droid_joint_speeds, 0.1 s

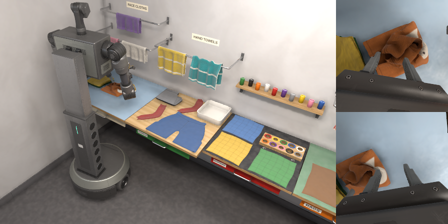R joints 10 5 -39 111 8 -111 48, 414 -101 897, 14 -4 -99, -30 -95 0, 59. L joints -1 -7 -21 111 26 -93 -50, 433 83 879, 27 -26 -93, -69 -72 0, 60. Torso joints 880. Base. Camera -1301 -1257 2112, 73 32 -60, 42 -91 3

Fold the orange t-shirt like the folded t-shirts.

[-0.04, -0.03, 0.15, -0.08, -0.39, 0.14, -0.05, 0.50, -0.03, 0.12, -0.18, 0.04, 0.08, 0.06, 0.27, 0.50, 0.001, 0.000, 0.000, 0.00]
